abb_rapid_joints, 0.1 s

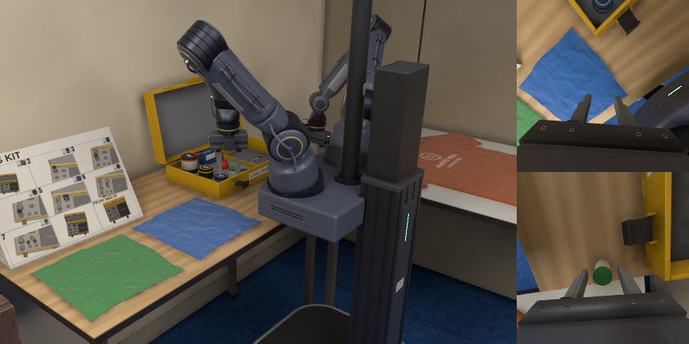R joints 58 37 34 131 -78 33 -44, 301 -302 42, 1 8 -100, 100 -7 0, 55. L joints 49 24 66 139 -56 53 16, 278 189 162, 0 0 -100, -69 -72 0, 43. Torso joints 528. Base. Camera -753 1290 778, 59 -71 -38, -77 -64 0
T_ROB_R: MoveAbsJ [57.5,36.9,33.7,130.8,-77.5,33.2,-44.4], vmax, fine, tool0;
T_ROB_R: g_MoveTo 54.6;
T_ROB_L: MoveAbsJ [48.5,24.5,65.6,139.3,-55.7,53.1,16.0], vmax, fine, tool0;
T_ROB_L: g_MoveTo 42.9;
Set_torso [528.4];
Set_base [0.0,0.0,0.0];

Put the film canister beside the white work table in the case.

T_ROB_R: MoveAbsJ [57.1,37.3,33.2,130.8,-78.5,33.0,-43.5], vmax, fine, tool0;
T_ROB_L: MoveAbsJ [48.5,24.6,65.5,139.3,-55.9,53.1,16.0], vmax, fine, tool0;
Set_base [-0.1,0.0,0.0];
